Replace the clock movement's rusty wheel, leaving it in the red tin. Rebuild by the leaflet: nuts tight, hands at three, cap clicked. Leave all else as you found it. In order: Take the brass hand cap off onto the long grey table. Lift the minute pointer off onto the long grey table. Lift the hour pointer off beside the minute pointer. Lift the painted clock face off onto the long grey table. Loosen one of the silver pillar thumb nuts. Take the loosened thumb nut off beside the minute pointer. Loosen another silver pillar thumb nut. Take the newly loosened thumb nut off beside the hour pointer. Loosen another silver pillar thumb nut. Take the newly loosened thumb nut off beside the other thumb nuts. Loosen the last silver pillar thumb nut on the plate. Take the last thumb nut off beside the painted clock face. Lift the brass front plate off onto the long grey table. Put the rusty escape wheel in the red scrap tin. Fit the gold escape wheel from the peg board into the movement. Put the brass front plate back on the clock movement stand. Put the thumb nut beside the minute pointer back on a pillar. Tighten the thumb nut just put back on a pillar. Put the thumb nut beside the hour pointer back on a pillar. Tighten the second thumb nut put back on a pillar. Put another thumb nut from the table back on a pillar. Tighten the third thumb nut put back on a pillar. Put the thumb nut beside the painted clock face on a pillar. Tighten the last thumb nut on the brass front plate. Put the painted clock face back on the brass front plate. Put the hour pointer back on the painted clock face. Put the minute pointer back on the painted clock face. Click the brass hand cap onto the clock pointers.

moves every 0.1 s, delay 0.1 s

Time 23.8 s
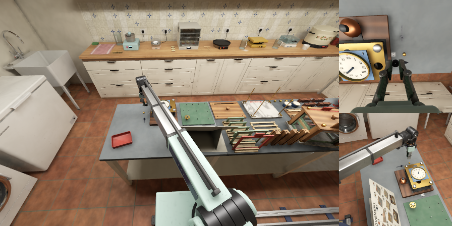C548 R450687450500600500400500496017e461629428 E498548

R491558498
R496551499
R499539499
R500530499
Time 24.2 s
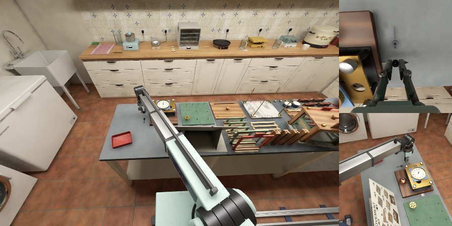C548 R445709449500600500400500496017e456650427 E498548

R501523500
R500519500
R500512500
R500505500
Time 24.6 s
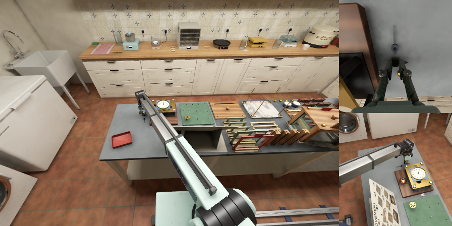C548 R445717449500600500400500496017e456656427 E498548

hold
hold
R500501500500500500513
hold
hold
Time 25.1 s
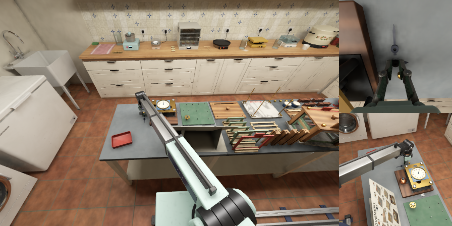C548 R445718449500600500400500496019e456657427 E498548

hold
hold
hold
R500490500
R500478500500500500492
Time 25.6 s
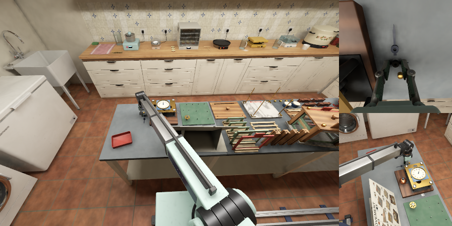C548 R445718449500600500400500496030e456657427 E498548

R501461500
R503450501
R510442504
R519442507
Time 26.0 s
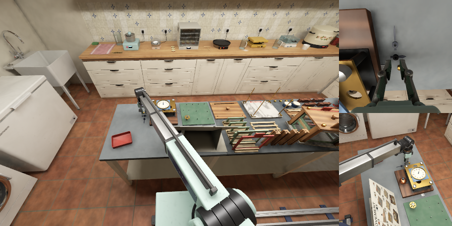C548 R445704449500600500400500496022e457642427 E498548

R532452512
R543466516
R552482520
R555493521
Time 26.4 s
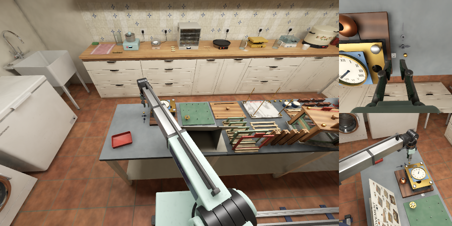C548 R455689453500600500400500496022e465631430 E498548

R548500518
R537505514
R522511508
R510515504
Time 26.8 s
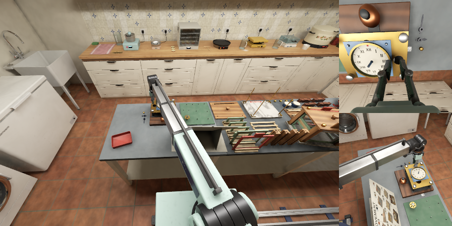C548 R472687459499600500400499496022e481630436 E498548

R503514502
R500509501
hold
hold
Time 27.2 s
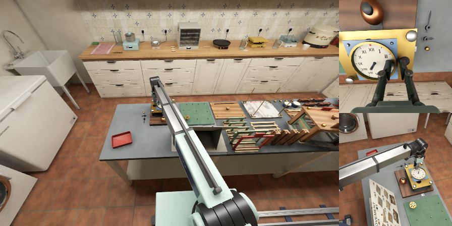C548 R475692460500600500400500496022e483634437 E498548

R500500500500500500478
hold
hold
hold
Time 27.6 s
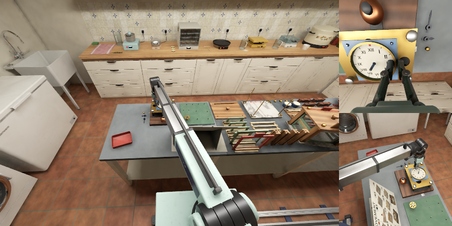C548 R474692460500600500400500496005e483634437 E498548

hold
hold
R500493500
R500485500
R500478499
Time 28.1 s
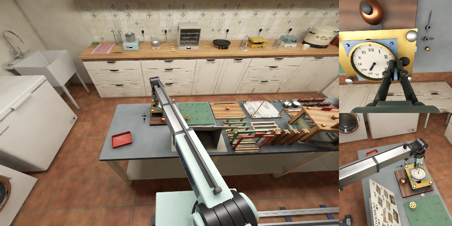C548 R474692460499600500400499496005e483634437 E498548

R500475499
R499475497500500499500
R498476493
R493479479
